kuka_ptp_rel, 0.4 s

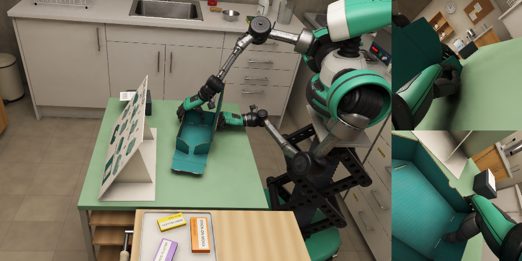R joints 105 18 -125 83 65 -56 73, 580 -79 834, -10 -20 -97, 99 4 -12, 80, tips 21 -1 125, 21 94 125, 4 93 126, -13 94 121, -27 92 108. L joints 21 4 -66 91 -59 -69 82, 468 -92 793, 62 1 -78, -78 -2 -62, 0, tips 33 -78 94, 31 -108 122, 6 -41 65, -10 -37 59, -22 -37 54. Torso joints 256. Base. Camera 572 1133 1683, -1 -80 -60, -99 -5 9

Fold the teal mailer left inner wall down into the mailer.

R: PTP_REL {A1 0.03, A2 0.70, A3 -0.07, A4 0.47, A5 -0.24, A6 0.41, A7 -0.20}
R: GRIP(65.7)
R: SET_thumb({thumb_x -5.0, thumb_y 0.3, thumb_z -0.4})
R: SET_index({index_x 1.3, index_y -0.7, index_z 0.3})
L: PTP_REL {A1 -0.04, A2 0.40, A3 0.16, A4 0.41, A5 0.17, A6 0.12, A7 -0.11}
L: SET_middle({middle_x -1.1, middle_y 1.2, middle_z -0.5})
